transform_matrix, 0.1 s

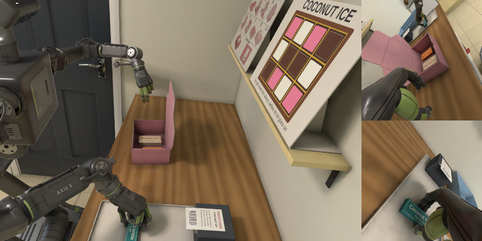R 430 -347 20, 0 -20 -98, 99 -12 3, 32, tips 15 24 124, 23 71 125, 7 71 125, -10 40 63, -21 39 56. L 461 291 145, 21 4 -98, -23 97 0, 45, tips 15 -17 124, 23 -77 126, 7 -77 125, -10 -40 66, -21 -39 59. Base. Camera 445 -849 706, 16 84 -51, 99 -13 10
right matrix: 0.120 0.993 0.002 0.430 0.973 -0.117 -0.197 -0.347 -0.196 0.025 -0.980 0.020; gripper: 0.032; thumb: 0.015 0.024 0.124; index: 0.023 0.071 0.125; middle: 0.007 0.071 0.125; ring: -0.010 0.040 0.063; little: -0.021 0.039 0.056
left matrix: -0.951 -0.233 0.205 0.461 -0.229 0.972 0.045 0.291 -0.210 -0.004 -0.978 0.145; gripper: 0.045; thumb: 0.015 -0.017 0.124; index: 0.023 -0.077 0.126; middle: 0.007 -0.077 0.125; ring: -0.010 -0.040 0.066; little: -0.021 -0.039 0.059
base: 0.000 0.000 0.000

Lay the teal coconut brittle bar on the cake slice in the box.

right matrix: 0.115 0.993 -0.013 0.428 0.973 -0.116 -0.197 -0.347 -0.198 0.010 -0.980 0.030; gripper: 0.017; thumb: 0.016 0.034 0.122; index: 0.023 0.065 0.124; middle: 0.006 0.065 0.123; ring: -0.010 0.040 0.061; little: -0.021 0.039 0.054
left matrix: -0.951 -0.233 0.205 0.462 -0.229 0.972 0.045 0.291 -0.210 -0.004 -0.978 0.145
